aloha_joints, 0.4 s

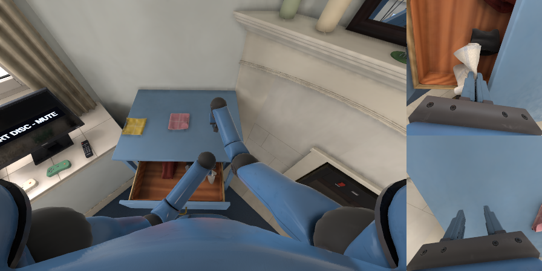R joints -15 36 62 -7 -89 14, 661 -92 251, 17 -8 -98, 0 100 -9, 44. L joints -39 2 100 -8 -92 -51, 412 -16 188, 22 0 -98, 98 1 22, 7. Torso joints 679. Base. Head 0 56. Camera 101 0 987, 56 0 -83, 0 -100 0
[-0.684, 0.030, 1.750, -0.138, -1.608, -0.896, 0.08, -0.257, 0.623, 1.081, -0.125, -1.560, 0.243, 0.47, 0.679, 0.000, 0.000, 0.000, 0.000, 0.981]

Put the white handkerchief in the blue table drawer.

[-0.684, 0.026, 1.650, -0.139, -1.507, -0.882, 0.04, -0.257, 0.624, 1.081, -0.125, -1.560, 0.243, 0.47, 0.679, 0.000, 0.000, 0.000, 0.000, 0.982]
